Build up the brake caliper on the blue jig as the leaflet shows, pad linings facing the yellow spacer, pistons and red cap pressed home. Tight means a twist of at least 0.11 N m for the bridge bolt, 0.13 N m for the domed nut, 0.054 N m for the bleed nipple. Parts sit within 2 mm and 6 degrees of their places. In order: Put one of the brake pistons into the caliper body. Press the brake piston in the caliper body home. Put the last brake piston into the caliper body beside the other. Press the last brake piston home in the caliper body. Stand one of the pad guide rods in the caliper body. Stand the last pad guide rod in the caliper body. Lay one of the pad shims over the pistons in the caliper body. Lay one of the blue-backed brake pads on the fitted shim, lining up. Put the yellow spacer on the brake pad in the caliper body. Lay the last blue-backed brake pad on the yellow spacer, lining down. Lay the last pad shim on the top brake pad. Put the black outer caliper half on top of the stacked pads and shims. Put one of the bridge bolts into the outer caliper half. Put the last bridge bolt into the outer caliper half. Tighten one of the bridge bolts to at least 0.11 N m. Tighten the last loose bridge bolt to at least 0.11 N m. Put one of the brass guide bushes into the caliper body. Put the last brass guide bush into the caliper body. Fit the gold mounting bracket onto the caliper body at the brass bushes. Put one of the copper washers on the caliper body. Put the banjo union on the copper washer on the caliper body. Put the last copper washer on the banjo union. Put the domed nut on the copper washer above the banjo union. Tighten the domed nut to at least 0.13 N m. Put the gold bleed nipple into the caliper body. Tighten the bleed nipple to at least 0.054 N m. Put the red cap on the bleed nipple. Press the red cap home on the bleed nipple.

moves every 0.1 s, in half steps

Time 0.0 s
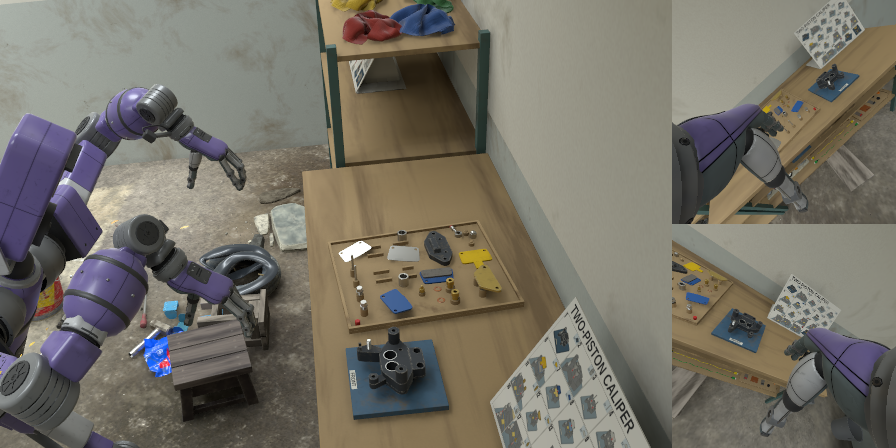C534 R429724512500600500599500486096t515488623i521606624m504606625r487607622e370705454 L413719627500600500401500514096t515512623i521394624m504394625r487393622e336706671

hold
B500501498
B502505493
B504510486
B506516479
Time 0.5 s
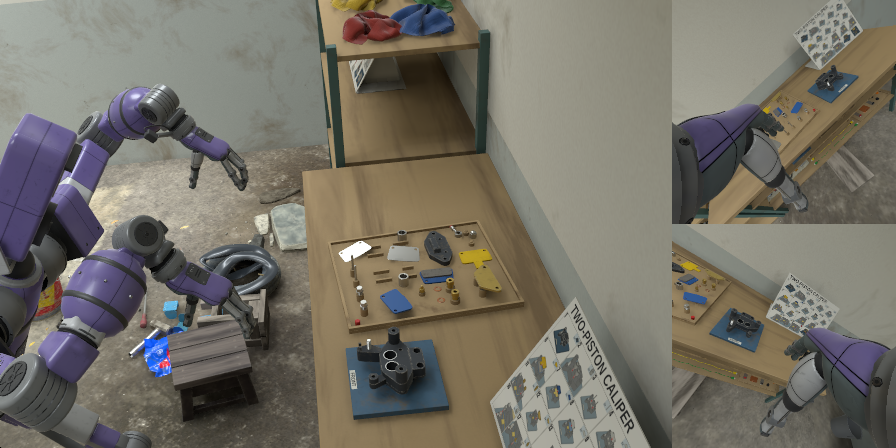C534 R429724511500600500599500484096t515488623i521606624m504606625r487607622e369705455 L415719626500600500401500516096t515512623i521394624m504394625r487393622e339706672

B508520472
B510525465
B511528460
B512531455
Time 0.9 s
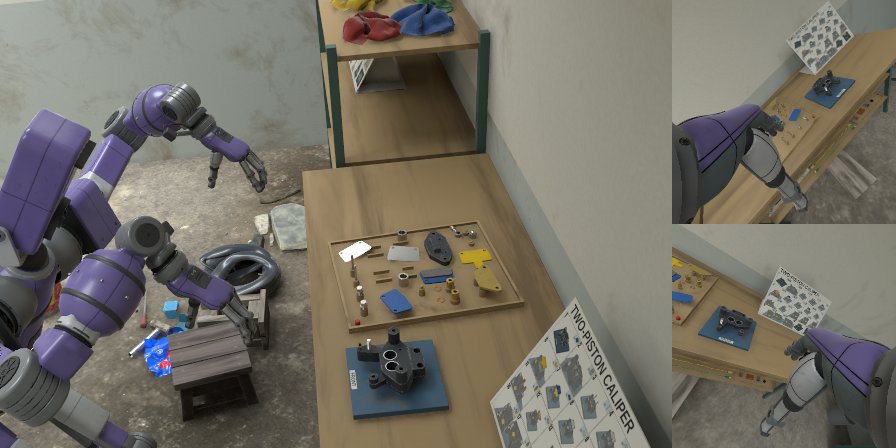C534 R430724508500600500597500475096t515488623i521606624m504606625r487607622e365705457 L427719624500600500403500525096t515512623i521394624m504394625r487393622e355705677

B514534451
B515537448
B516538447
B516538445
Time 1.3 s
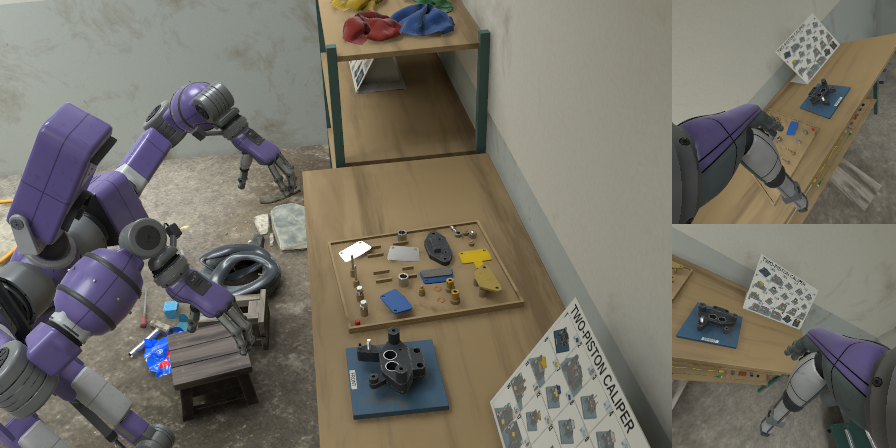C534 R431724503500600500592500461096t515488623i521606624m504606625r487607622e359705462 L444719619500600500408500539096t515512623i521394624m504394625r487393622e381705681

B516538445
B515537446
B515536449
B514533452
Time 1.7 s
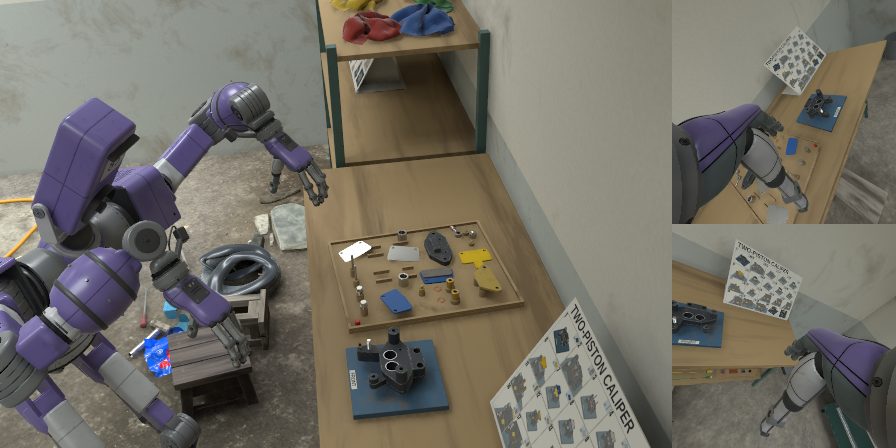C534 R430724497500600500585500447096t515488623i521606624m504606625r487607622e353705468 L462719610500600500415500552096t515512623i521394624m504394625r487393622e409705681

B513531456
B511527462
B509523467
B507519473
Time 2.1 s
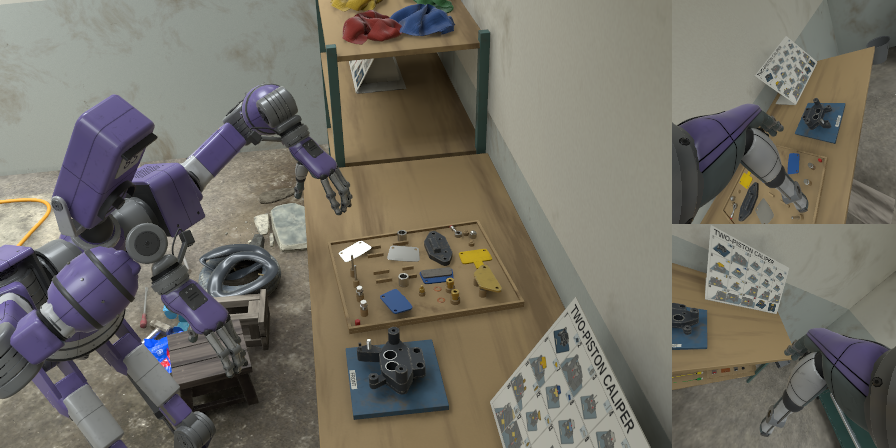C534 R430724493500600500578500438096t515488623i521606624m504606625r487607622e350705473 L474720601500600500421500562096t515512623i521394624m504394625r487393622e430705678

B505514479
B503509487
B502504494
hold
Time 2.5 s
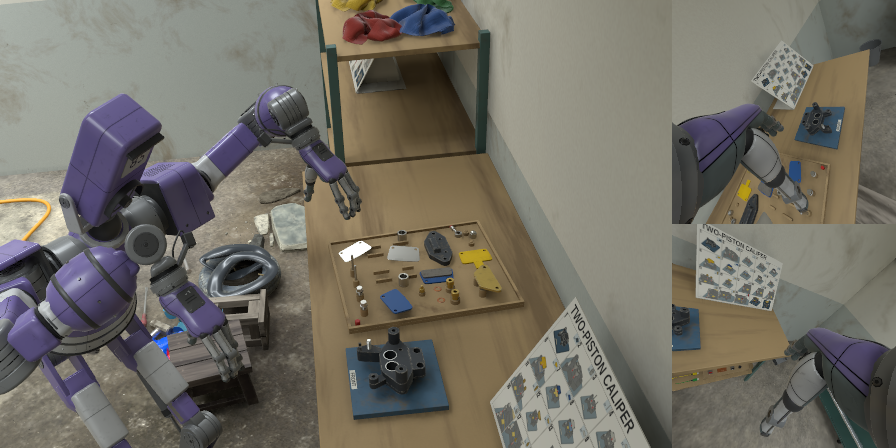C534 R429724492500600500576500435096t515488623i521606624m504606625r487607622e348705475 L478720597500600500424500565096t515512623i521394624m504394625r487393622e437705676

B500501499
B500503497
B501504495
B502505494
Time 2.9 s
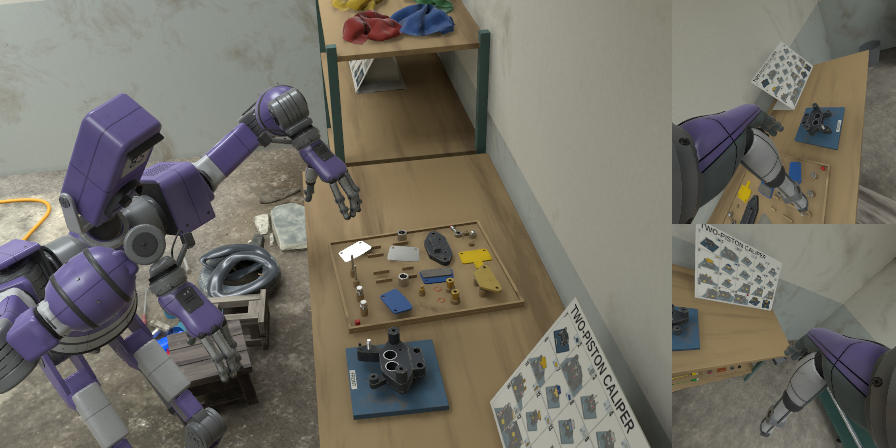C534 R429724492500600500575500434096t515488623i521606624m504606625r487607622e348705476 L479719597500600500425500566096t515512623i521394624m504394625r487393622e439706676

B502505492
B502506491
B503507490
B503508489
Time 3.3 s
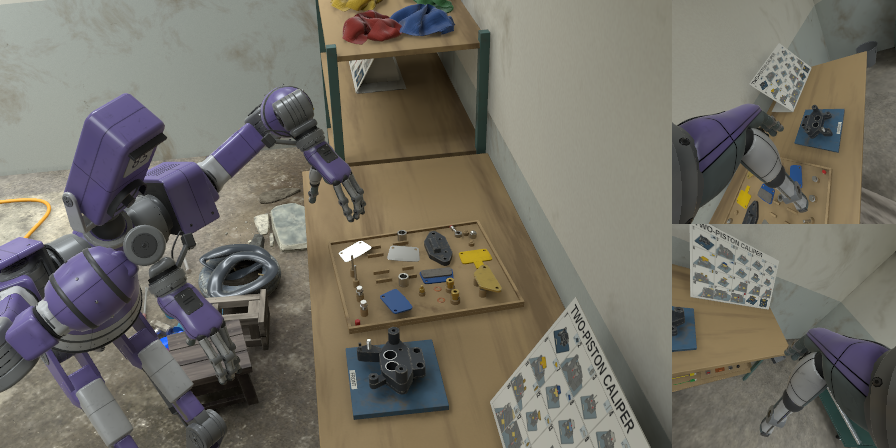C534 R429724491500600500574500432096t515488623i521606624m504606625r487607622e348705477 L481719595500600500426500568096t515512623i521394624m504394625r487393622e443706675

B503508488
B503509487
B504510487
B504510486
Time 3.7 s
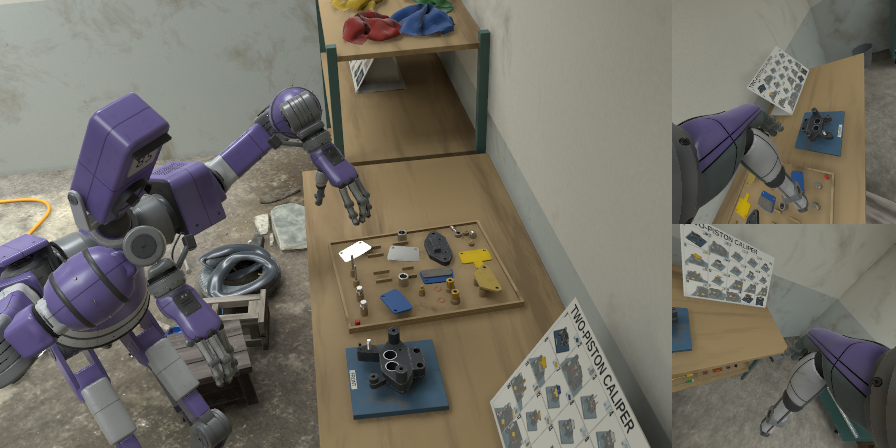C534 R428724489500600500571500430096t515488623i521606624m504606625r487607622e347705478 L484719591500600500429500570096t515512623i521394624m504394625r487393622e449706673

B504510486
B504510486
B504511485
B504511485
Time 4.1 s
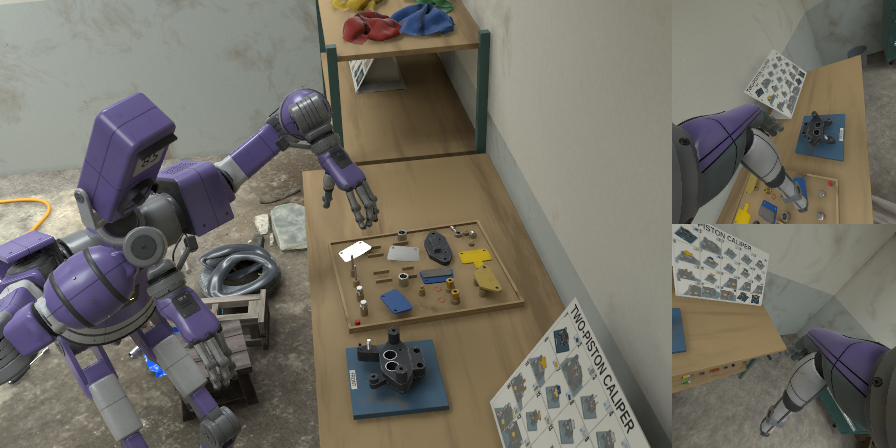C534 R428724488500600500568500427096t515488623i521606624m504606625r487607622e346705480 L488719588500600500432500573096t515512623i521394624m504394625r487393622e456706671

B504510485
B504510486
B503510486
B503509487
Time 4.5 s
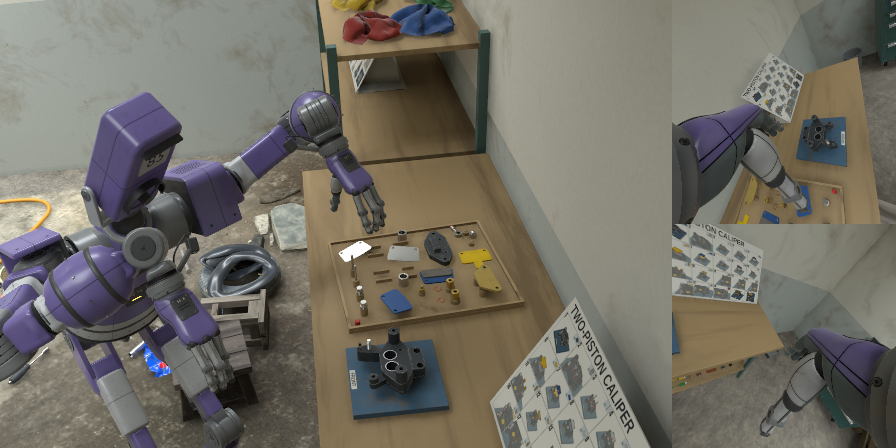C534 R427725486500600500565500424096t515488623i521606624m504606625r487607622e345705482 L492719584500600500435500576096t515512623i521394624m504394625r487393622e463706668

B503509487
B503509488
B503508489
B503507490
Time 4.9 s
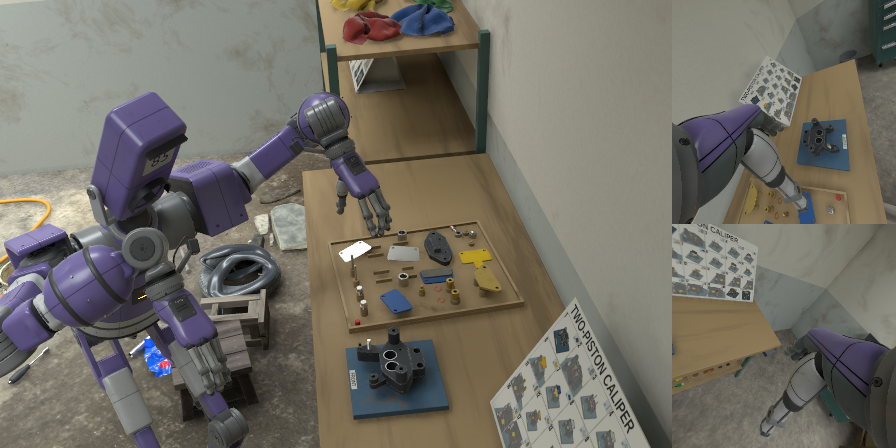C534 R427724486500600500562500422096t515488623i521606624m504606625r487607622e344705484 L494719580500600500438500578096t515512623i521394624m504394625r487393622e469706665

B503506491
B502506492
B501505493
B501504495
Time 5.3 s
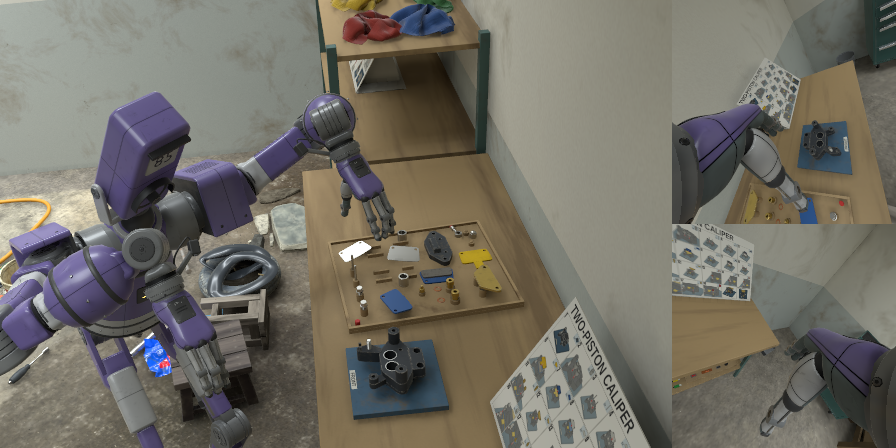C534 R426725485500600500560500420096t515488623i521606624m504606625r487607622e344705485 L496720578500600500440500580096t515512623i521394624m504394625r487393622e473706664

B501502496
B501501498
hold
hold
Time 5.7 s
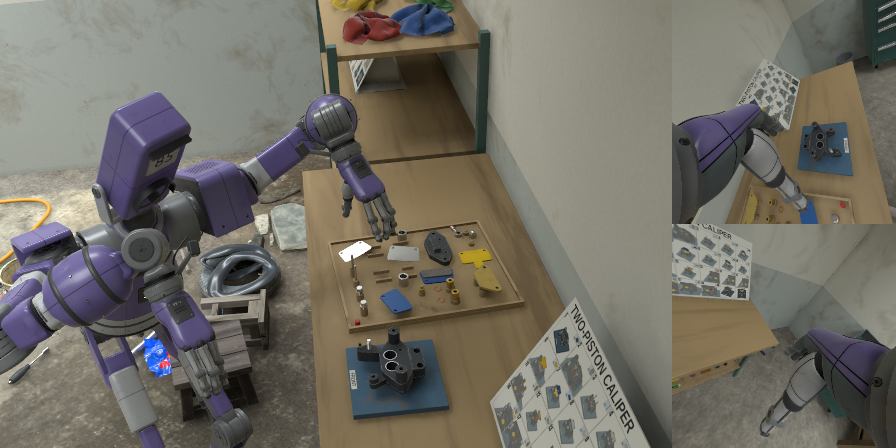C534 R426724484500600500560500420096t515488623i521606624m504606625r487607622e344705486 L497719577500600500440500580096t515512623i521394624m504394625r487393622e474706663

B500501499
B500502498
B501502497
B501502497
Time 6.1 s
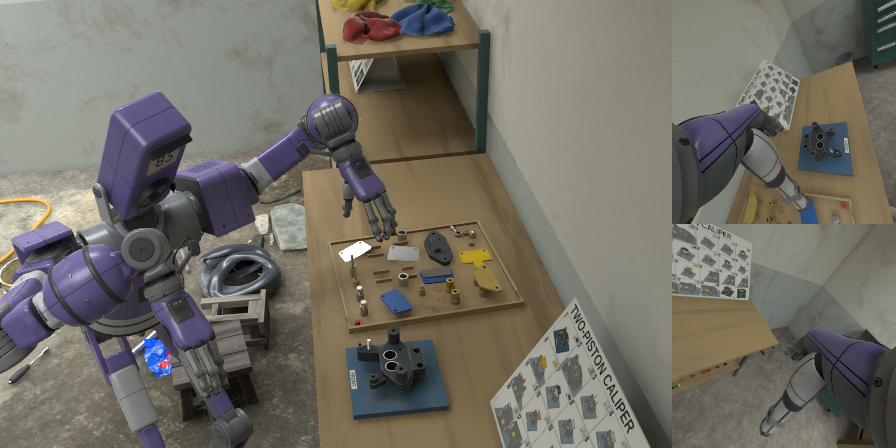C534 R426724484500600500559500420096t515488623i521606624m504606625r487607622e344705486 L497719577500600500441500580096t515512623i521394624m504394625r487393622e475706663

B501502497
B501503496
B501503495
B501504495
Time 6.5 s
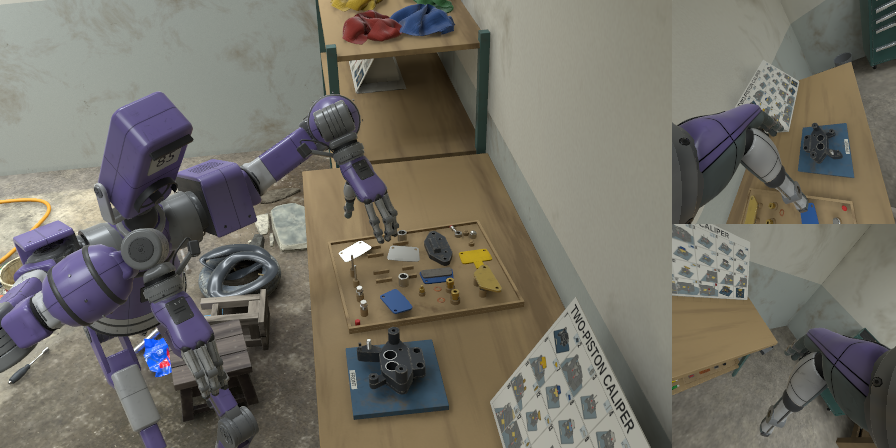C534 R426724484500600500558500419096t515488623i521606624m504606625r487607622e343705487 L498719575500600500441500581096t515512623i521394624m504394625r487393622e477706662

B501504495
B502504494
B502505493
B502505493
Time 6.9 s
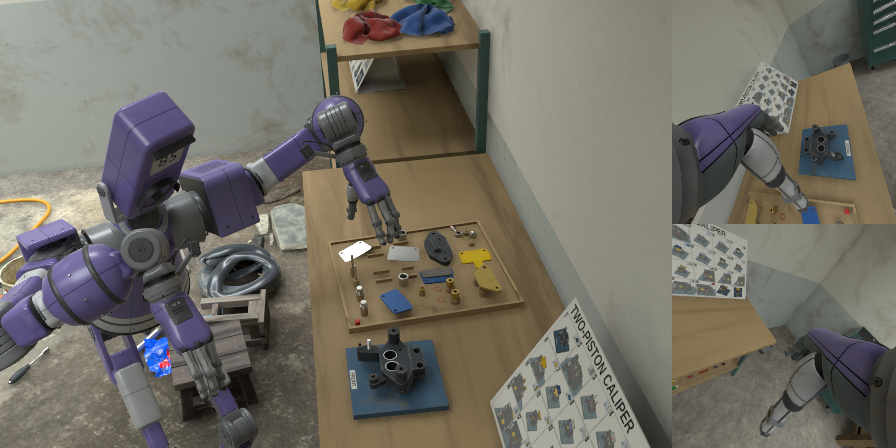C534 R426724483500600500557500418096t515488623i521606624m504606625r487607622e343705487 L499719574500600500443500582096t515512623i521394624m504394625r487393622e479706660

B502505493
B502505493
B502505493
B502505493
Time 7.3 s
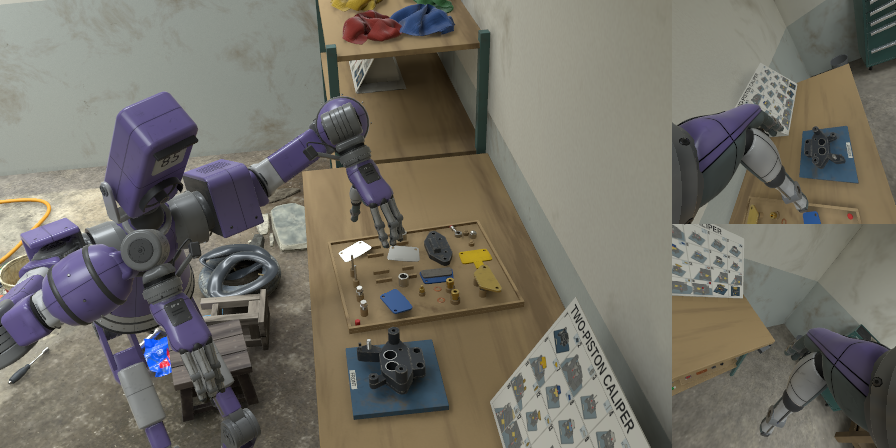C534 R425724483500600500555500417096t515488623i521606624m504606625r487607622e343705488 L501719572500600500444500583096t515512623i521394624m504394625r487393622e483706658

B502505492
B500499502
hold
hold
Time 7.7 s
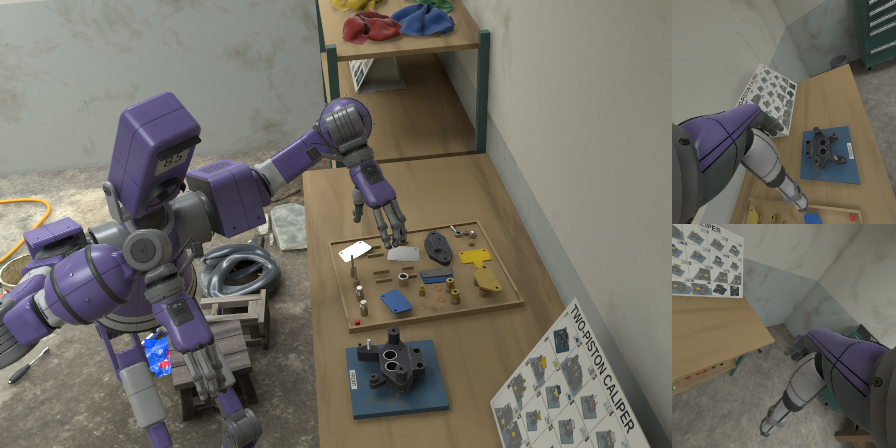C534 R426725483500600500555500417096t515488623i521606624m504606625r487607622e343705488 L501720571500600500445500583096t515512623i521394624m504394625r487393622e483706658

hold
hold
hold
hold
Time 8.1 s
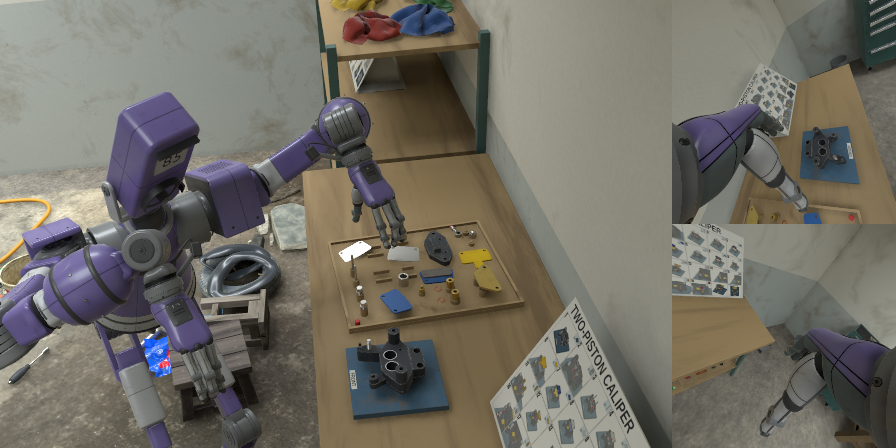C534 R426724483500600500555500417096t515488623i521606624m504606625r487607622e343705488 L501720571500600500445500583096t515512623i521394624m504394625r487393622e483706658

hold
hold
hold
hold
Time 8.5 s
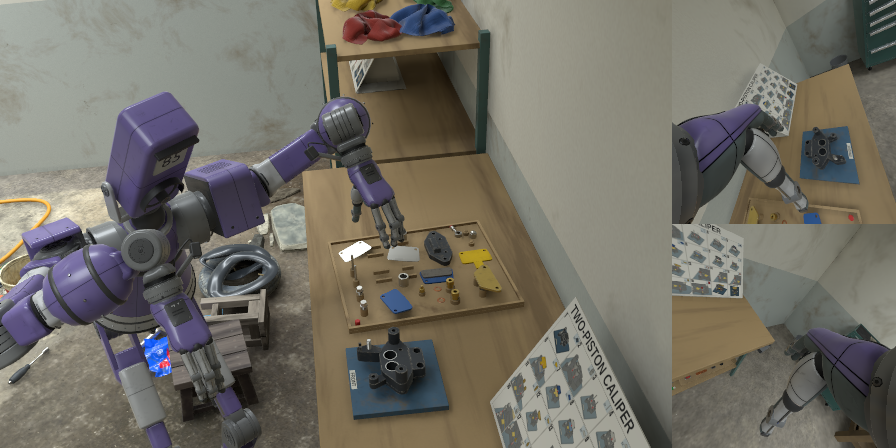C534 R425724483500600500555500417096t515488623i521606624m504606625r487607622e343705488 L501719571500600500445500583096t515512623i521394624m504394625r487393622e483706658

hold
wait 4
B499498503
B498496506
B498494508
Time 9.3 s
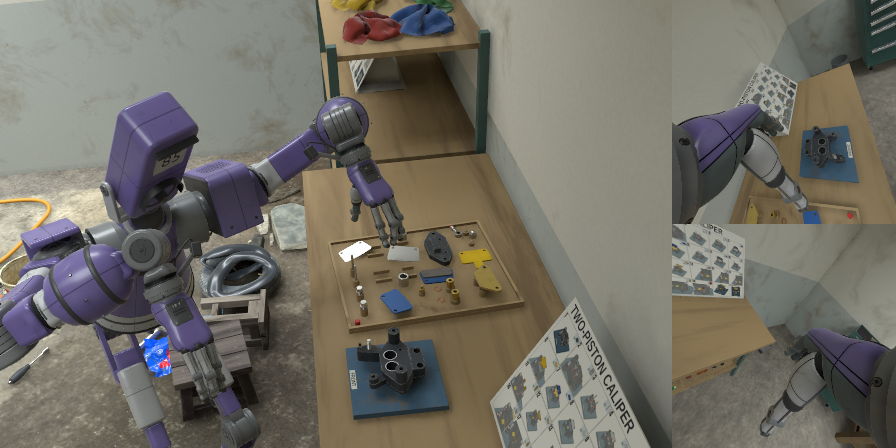C534 R426724483500600500556500417096t515488623i521606624m504606625r487607622e343705488 L500720573500600500444500583096t515512623i521394624m504394625r487393622e482706659

B499495506
B500502498
Lr500504501
Li501500500m501500500r500524499
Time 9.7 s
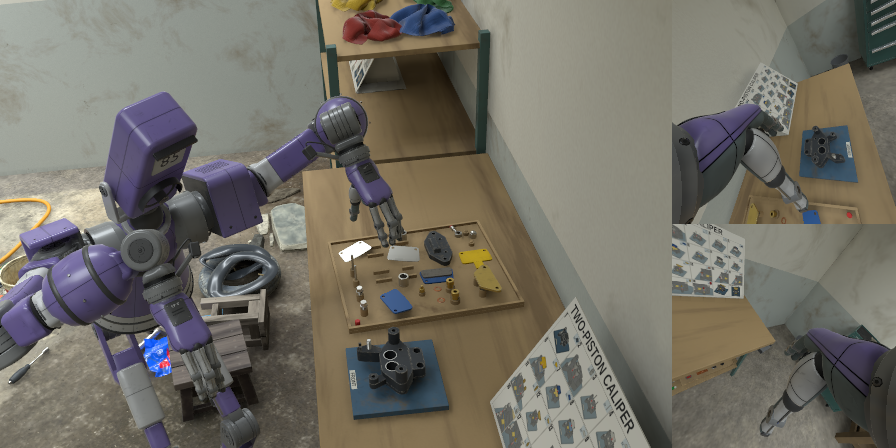C534 R426724483500600500556500417096t515488623i521606624m504606625r487607622e343705488 L501720573500600500444500583096t515512623i521394624m504394625r487395622e481706659

Li502500500m502500500r501558481
Lr502561455
Li502500500r503541449
hold
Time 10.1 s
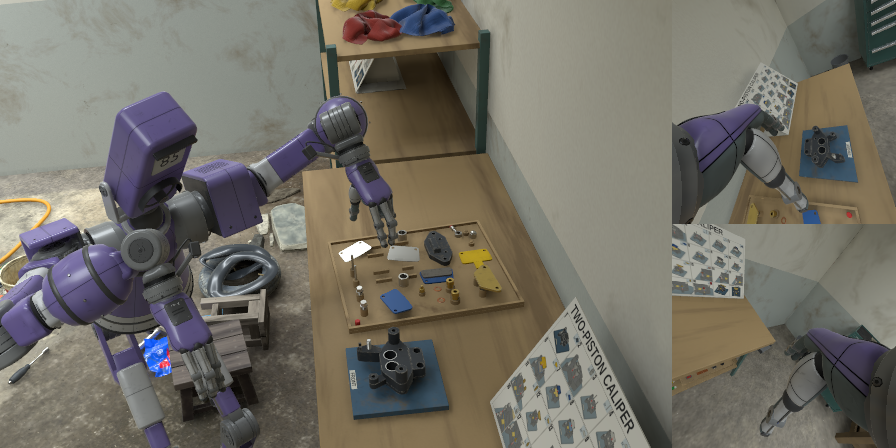C534 R426724483500600500556500417096t515488623i521606624m504606625r487607622e343705488 L500719573500600500444500583096t515512623i523395624m506394625r490461576e481706659

Lr501501484
Lr500499494
R498502502500496500500 L498504504t500496501i500507501m500504500
R499506512500482500500 L496514521500496500500t500491501i500512501m500509500
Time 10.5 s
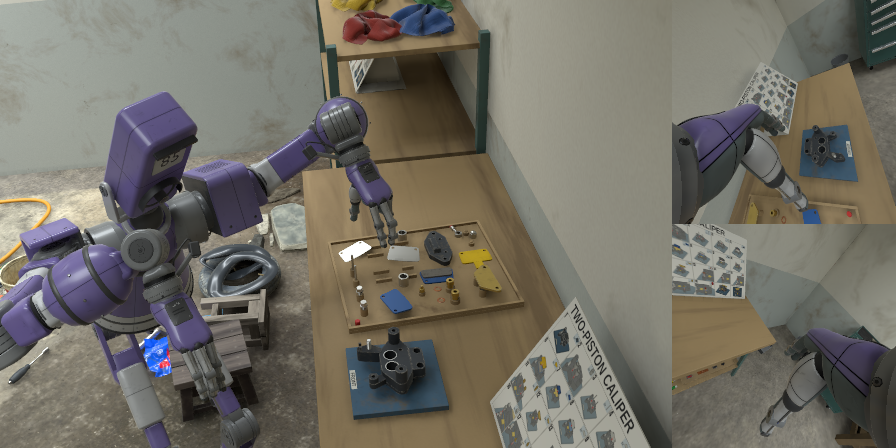C534 R425725484500600500558500419096t515488623i521606624m504606625r487607622e343705488 L500720573500600500444500583096t515510624i524399625m506396625r490460567e482706660

R499510522500468500500 L494526537500494500500t500489501i500514501m500512500
R497512530500456500500 L492534549500494500500t500487500i500512500m500512500e544648459
R498514534500450500500 L490540555500492500500t500488500i500511500m500512500e538658443
R498516534500448500500 L493544559500490500500t500487500i500511500m500512500e512626462
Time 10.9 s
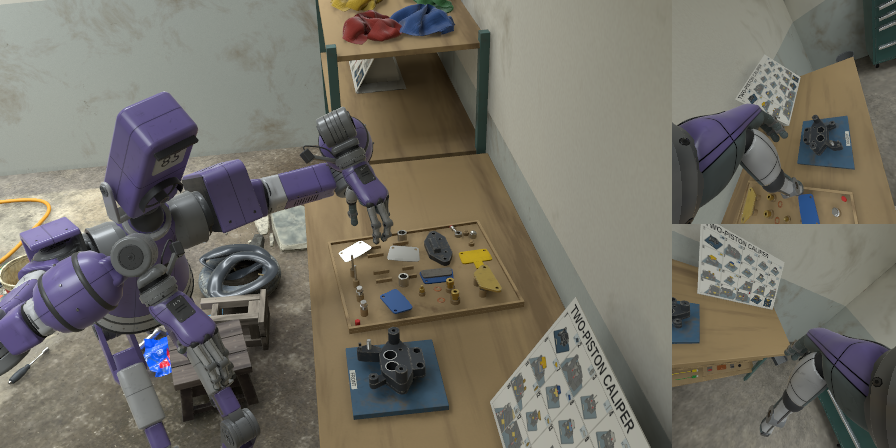C534 R425727490500600499581500441096t515488623i521606624m504606625r487607622e339709487 L498727583500600498439502579067t515495624i524415626m506411625r490460567e489733652

R496516535502450500500 L493546561502490500500t500486500i500511500m500512500e485582506
R494514535502450500500 L493546563502490500500t500487500i500510500m500512500e468558536
R496514533500452500500 L500548566502488500500i500505500m500505500e457554549
R497514529500458500500 L511556573502488498500t500498500i500503500m501505500e445564551
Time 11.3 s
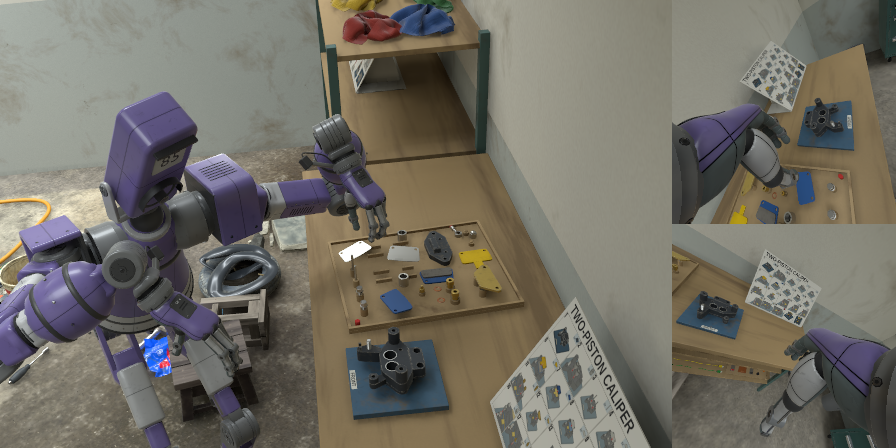C534 R424730497500600499596500473096t515488623i521606624m504606625r487607622e335714486 L498737597501600498433502574042t515481624i524425626m506423625r490460567e483748657

R499510522500466500500 L523564580500486498500t500502500m501500500e433572550
R500506514502480500500 L535568578500486500500t500495499i500505499m500505499r500500499e425564551
R499504506502490500500 L549568573500484500500t499500500i500501500m500501500e422546555
R500502502 L558568566500486500500t500495500i500503500m500503500e422526557
